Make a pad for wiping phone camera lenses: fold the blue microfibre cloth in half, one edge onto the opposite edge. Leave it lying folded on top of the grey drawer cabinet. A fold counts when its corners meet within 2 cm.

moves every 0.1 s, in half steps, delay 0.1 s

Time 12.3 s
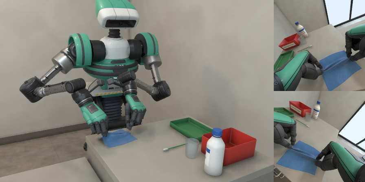C516 R468614486519597517563501422000t515537625i517551626m506544568r490541561l479540554e376587545 L491613503479597484437499578000t515463625i516444626m506456572r490460563l478461558e533600594

L494506500r500500502
L496508501
L496510501
L496512501
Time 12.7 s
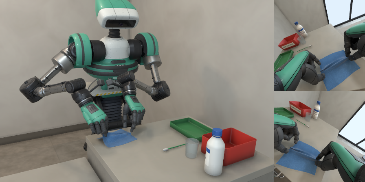C516 R468614486519597517563501422000t515537625i517551626m506544568r490541561l479540554e376587545 L490614503479597484437499578019t515477625i516430626m506456574r490460566l478461560e532600594

L497514501
L500516500
L502516501
L500516500
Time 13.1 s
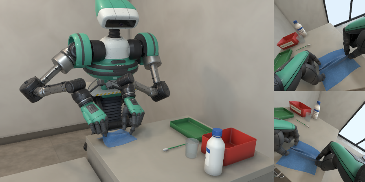C516 R468614486519597517563501422000t515537625i517551626m506544568r490541561l479540554e376587545 L489617503479597485437499578019t515477625i516430626m506456574r490459566l478461560e532601595

L500516500
L500512500
L501510503
Li499499500
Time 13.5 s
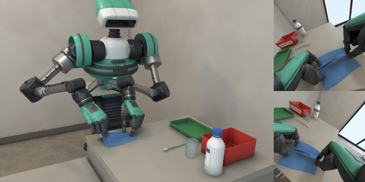C516 R468614486519597517563501422000t515537625i517551626m506544568r490541561l479540554e377587545 L489619503479596484437500578019t515477625i516430626m506456574r490459566l478461560e532602596

hold
hold
Lt500494500i499506500
hold
Li500506500
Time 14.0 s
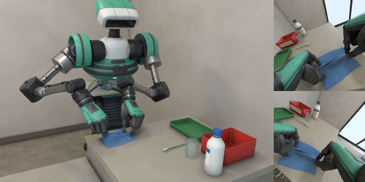C516 R468614486519597517563501422000t515537625i517551626m506544568r490541561l479540554e376587545 L489619503479596483437500578016t515475625i515431626m506456574r490459566l478461560e532602596

Lt500495500i501507500
Lt500495500i501507500
Li501507500
Lt499495500i500507500
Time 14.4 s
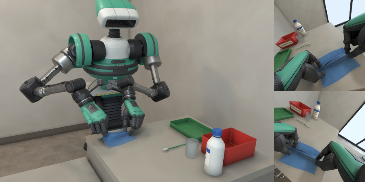C516 R468614486519597517563501422000t515537625i517551626m506544568r490541561l479540554e377587545 L489619503479596484437500578006t516469625i516439626m506456574r490459566l478461560e532602596

L500510500t499494500i500506500
Li500507500
Lt500493499i501507499
Lt499493499i501507498
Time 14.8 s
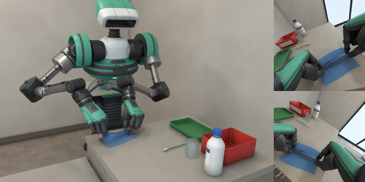C516 R468614486519597517563501422000t515537625i517551626m506544568r490541561l479540554e377587545 L489619504479596484437499578000t516465625i516446626m506456574r490459566l478461560e532602596

Lt499493499
Lt499496499
Lt500491497i502508497m500500498r500500499l501500499
Lt500489496i502511496m500500497r500500497l501500497
Lm500500497
Lm500500497r500500497
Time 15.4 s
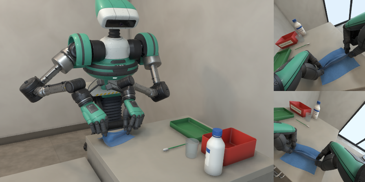C516 R468614486519597517563501422000t515537625i517551626m506544568r490541561l479540554e376587545 L489619504479596484437499578000t516463625i517448626m506456573r490459565l479461559e532602596

Lm500500497r500500497l501499497
Lm500500497
Lm500500497r500500497
Lm500500497r500500497l500500498
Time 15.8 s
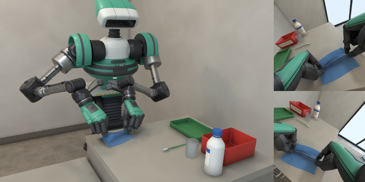C516 R468614486519597517563501422000t515537625i517551626m506544568r490541561l479540554e376587545 L489619504479596484437499578000t516464625i517449625m506456569r490460561l479460555e532602596

L503508499m500500497l500500498
L503506499m500500497r500499497l500500498
L501504498m500500497l500499498
L502502501m500499498
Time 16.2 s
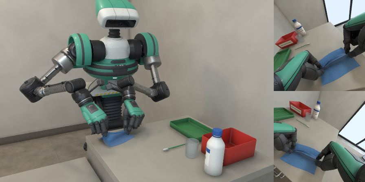C516 R468614486519597517563501422000t515537625i517551626m506544568r490541561l479540554e376587545 L489619503479596484437499578000t516464625i517449625m506456565r490459558l479460553e532602596

L502498501r499499499
L504492501m500499499l500499499
L502482501r499498499
L500474500t500491497i501508497r500499500e505488491
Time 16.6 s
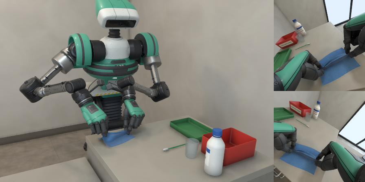C516 R468614486519597517563501422000t515537625i517551626m506544568r490541561l479540554e377587545 L489618503479597485437499578000t516464625i517449625m506455563r490458556l478459551e532602596

L499470502t500493498i501506498m500501502r500500502l501501502
L500474500m500501504r500501503l501501503
Lr500501503
L500496500m500500503l500501502
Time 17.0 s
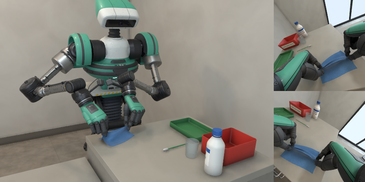C516 R468614486519597517563501422000t515537625i517551626m506544568r490541561l479540554e377587545 L490613504479597484437499578000t516464625i517449625m506456564r490458558l479459552e533600594

Lr500500501
Lr500500501
R500494500 L500494500m500500501
R500484500497500497500 L500484500496500499500e509492493
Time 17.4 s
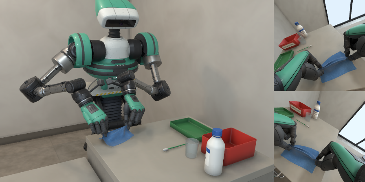C516 R468614486519597517563501422000t515537625i517551626m506544568r490541561l479540554e377587545 L490613504479597484437499578000t516464625i517449625m506456567r490458560l478460554e532600594

R501474498490500492500 L501474498492500493500e519484488
R501474496481500487500 L503472497482500485500e528482489
R504474495477500481500 L504472495475500480500e523486496
R507476494473500480500 L507476494473500480500e519492501
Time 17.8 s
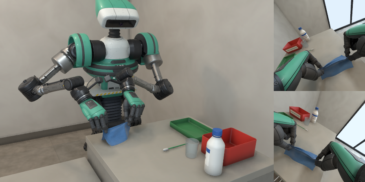C516 R469609485526596509563490423000t515537625i517551626m506544568r490541561l479540554e374586547 L490608503486596476437510577000t516464625i517449626m506456568r490459560l478460554e536597592

R510478491471500479500 L508478490473500480500
R512484485471500479500 L512484485474500478500
R513488481474500478500 L515486482474500478500
R516490478474500478500 L519490477473500480500
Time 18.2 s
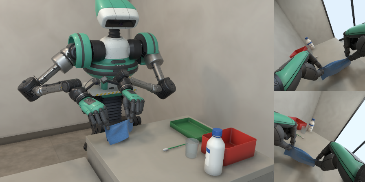C516 R471605482540591491559466427000t515537625i517551626m506544568r490541561l479540554e371588552 L493604500500591459441534573000t516464625i517449626m506456568r490459560l478460554e539596592

R520494475473500480500 L520492473471500479500
R523498472473500480500 L523496472471500479500
R523502472475500480500 L525500473475500480500e517492500
R520502473478500484500 L523504472480500484500e513490498
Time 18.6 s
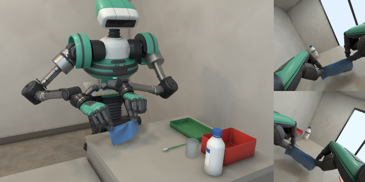C516 R476603476554581475553445435000t515537625i517551626m506544568r490541561l479540554e373593556 L498602494513580442448555565000t516464625i517449626m506456568r490459560l478460554e542595593

R513504483483500487500 L515504482485500488500
R500508500 L500508500
R487516517 L487516519
R480520527 L477520528
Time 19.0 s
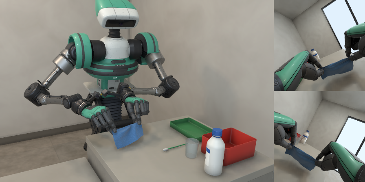C516 R478604474559574468548436440000t515537625i517551626m506544568r490541561l479540554e375596558 L500603491519574436452564560000t516464625i517449626m506456568r490459560l478460554e544594593

R478524530 L476524530
R478526530 L476526530
R478526530 L476528530
R476528530 L476528530e493512508
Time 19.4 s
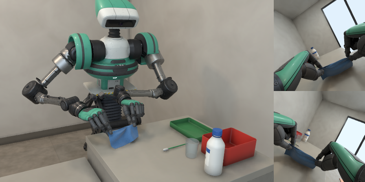C516 R473609480559574468548436440000t515537625i517551626m506544568r490541561l479540554e370595564 L495608497518574436452564560000t516464625i517449626m506456568r490459560l478460554e542597595

R476526530 L476526530
R476526530 L476524530
R478524532 L476524532
R475520533 L473522533e481522517
